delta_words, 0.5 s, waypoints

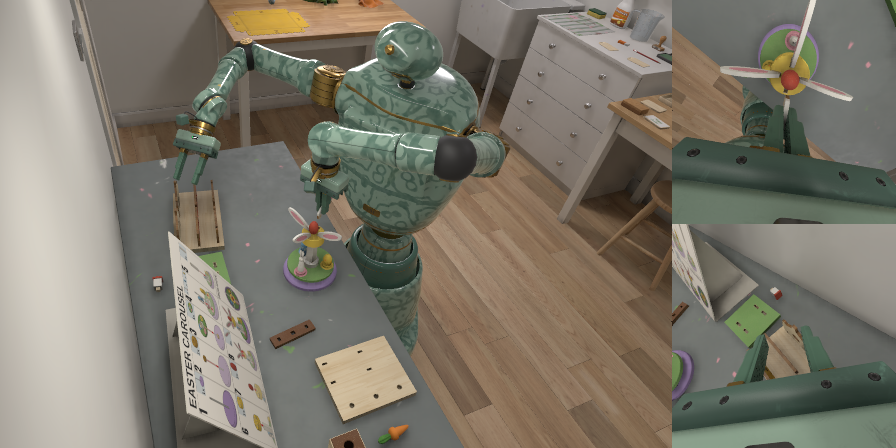R -324 835 1049, -21 65 -73, -96 1 29, 43. L 43 808 935, 3 100 4, -81 0 58, 4. Base. Camera 1023, 6 68 73, 100 -10 0

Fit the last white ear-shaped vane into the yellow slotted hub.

R right 0 L right 1 down 12 away 1 tipaway 0 close 4 B500500500
